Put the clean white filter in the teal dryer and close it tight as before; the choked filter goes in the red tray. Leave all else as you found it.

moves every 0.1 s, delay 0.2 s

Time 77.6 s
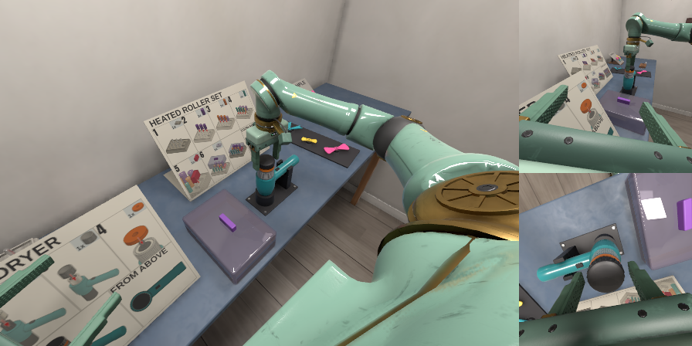C545 R503613370500600500425500434052e568567338 L435586278533514593591522465110e430611164

R501500500500500500490
R501500500500498500490
R500500500500489500490
R500500500500477500500
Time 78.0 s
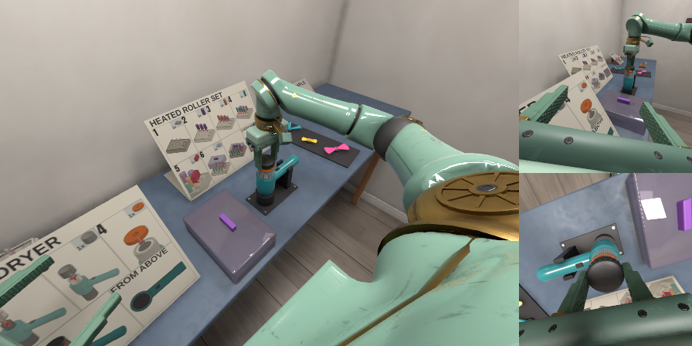C545 R503613370500600500425500433051e569567338 L435586278533514593591522465110e430611164

R500500500501463500500
R500500500501453500500
R500499500501449500500
R500500500501448500500
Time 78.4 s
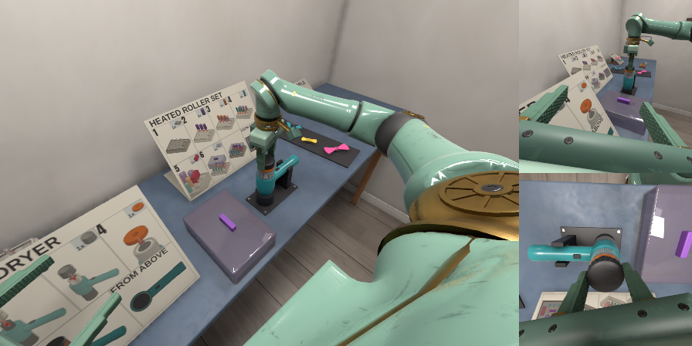C545 R503613370500600499469499405051e569564339 L435586278533514593591522465110e429611164

R500500500501448501500
R500500500501448501500
R500500500501448501500
R499500500502448501500
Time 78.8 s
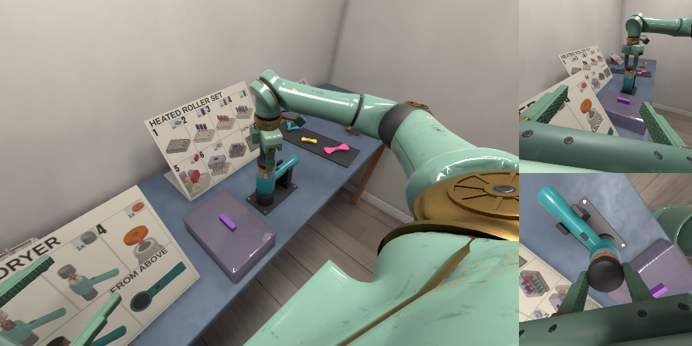C545 R504613370500600499547499412051e569560340 L435586278533514593591522465110e429611164

R499500500502448501500
R499500500501447502500
R499500500501447502500
R499500500501448502500
